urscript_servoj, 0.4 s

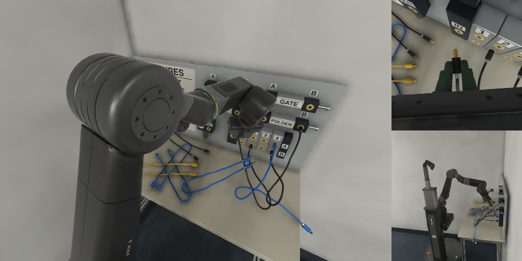R joints 100 35 64 21 61 -48, -44 -624 995, 24 -40 -88, -86 -52 0, 13. Torso joints 361. Base. Head -63 37. Camera -132 -80 1417, 36 -71 -60, -89 -45 0
servoj([1.7477, 0.6144, 1.1136, 0.3623, 1.0583, -0.8411])
rq_move(224)
set_torso([0.361])
set_base([0.000, 0.000, 0.0000])
set_head([-1.1005, 0.6475])

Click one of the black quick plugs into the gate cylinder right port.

servoj([1.8165, 0.5739, 0.9323, 0.2465, 1.2367, -0.5757])
rq_move(254)
set_base([0.000, 0.000, -0.0002])
set_head([-1.0981, 0.6479])
